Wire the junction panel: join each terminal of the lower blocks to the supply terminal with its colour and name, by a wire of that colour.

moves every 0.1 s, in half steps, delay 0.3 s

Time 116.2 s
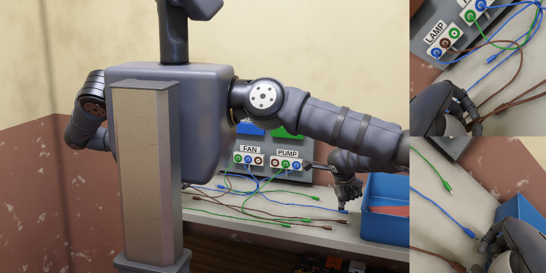C515 R606648577510600499543497590008t517531606i518563608m506543574r490540566l478539560e610570482 L482651623493600506459503409000t517463605i519443607m507456563r490457556l478458551e395598613

hold
R498504500500498500500
R498518500500494500500
R500532498500490502500
R502536498500488502500
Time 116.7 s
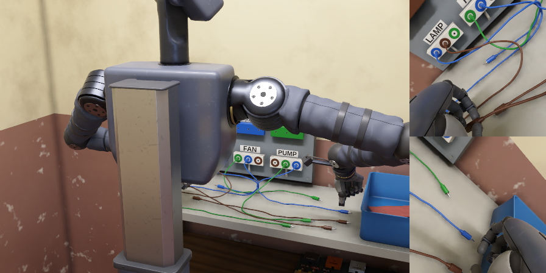C515 R606646577510600499543497590008t517531606i518563608m506543574r490540566l478539560e611568483 L482650623493600506459503409000t517463605i519443607m507456563r490457556l478458551e395598613

R500530500500490500500
R498516500
hold
R500500500
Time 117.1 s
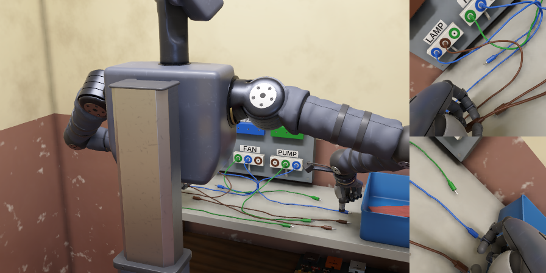C515 R606650577509600499538497592008t517531606i518563608m506543574r490540566l478539560e610570483 L482651623493600506459503409000t517463605i519443607m507456563r490457556l478458551e395598613

R500500500
R500504500
R500518500500502500500
R500532500502504500500
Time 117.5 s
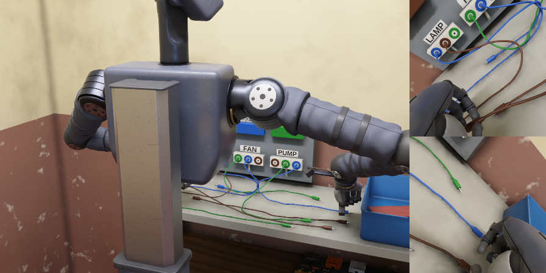C515 R606653577509600499535497594008t517531606i518563608m506543574r490540566l478539560e610572482 L482651623493600506459503409000t517463605i519443607m507456563r490457556l478458551e395598613

R498540500502506500500
R498538502
R498530502500502500500
R498520500
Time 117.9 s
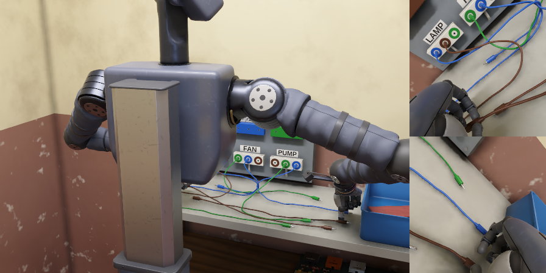C515 R606658577509600500537497593008t517531606i518563608m506543574r490540566l478539560e608577482 L482651623493600506459503409000t517463605i519443607m507456563r490457556l478458551e395598613

R498510500
Ri500501500
Rt500499501
hold
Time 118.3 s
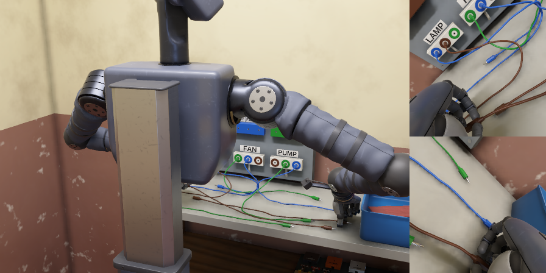C515 R606664577509600500539496592008t517531606i518563607m506543574r490540566l478539560e604585481 L482650623493600506459503409000t517463605i519443607m507456563r490457556l478458551e395598613

Rt500504501i500496501
hold
hold
Rt501503500i501495500
hold
